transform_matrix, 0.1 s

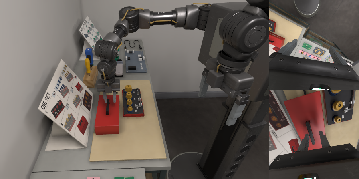R 580 -234 128, -1 0 -100, -96 27 1, 35. L 371 230 421, 0 0 -100, 0 100 0, 110. Base. Camera 713 523 755, -27 -76 -59, -95 32 2
right matrix: -0.269 -0.963 -0.009 0.580 -0.963 0.269 0.004 -0.234 -0.002 0.010 -1.000 0.128; gripper: 0.035
left matrix: -1.000 -0.001 0.000 0.371 -0.001 1.000 0.001 0.230 0.000 0.001 -1.000 0.421; gripper: 0.110
base: 0.000 0.000 0.000

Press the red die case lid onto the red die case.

right matrix: -0.268 -0.963 0.000 0.594 -0.963 0.268 0.001 -0.232 -0.001 0.000 -1.000 0.127
left matrix: -1.000 -0.002 0.000 0.371 -0.002 1.000 0.000 0.230 0.000 0.000 -1.000 0.422
